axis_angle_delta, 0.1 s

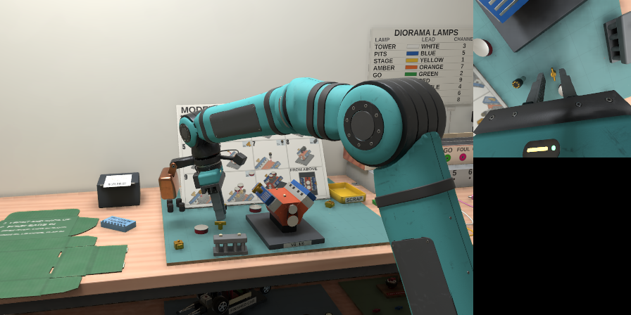R 636 499 53, 2 -21 -98, -100 -8 0, 29. Camera -433 289 473, 96 15 -24, 15 -99 -1

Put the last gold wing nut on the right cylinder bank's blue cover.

position: 0.0 0.0 -1.7; rotation: -0.09 0.10 0.99 0.5
